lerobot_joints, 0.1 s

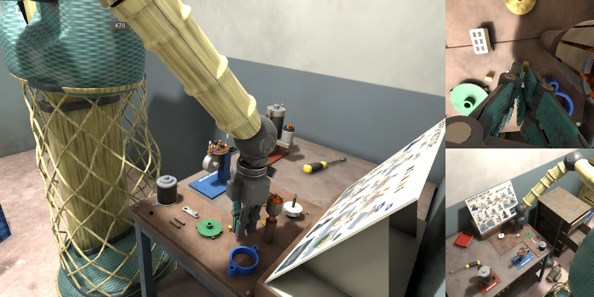R joints 101 14 39 94 102 42 2, 727 -32 45, 0 0 -100, 92 -38 0, 5. Torso joints 820. Base. Camera 1003 -466 490, -57 69 -43, 75 66 6
{"j1.pos": 100.9, "j2.pos": 14.2, "j3.pos": 39.4, "j4.pos": 93.6, "j5.pos": 101.9, "j6.pos": 42.2, "j7.pos": 1.7, "grip.pos": 4, "t1.pos": 819.7, "forward.pos": 0.0, "left.pos": 0.0, "turn_left.pos": 0.0}

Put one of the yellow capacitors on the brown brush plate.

{"j1.pos": 105.8, "j2.pos": 13.7, "j3.pos": 39.3, "j4.pos": 99.5, "j5.pos": 102.5, "j6.pos": 42.6, "j7.pos": 6.5, "grip.pos": 0, "t1.pos": 819.9, "forward.pos": -0.1, "left.pos": 0.0, "turn_left.pos": 0.0}
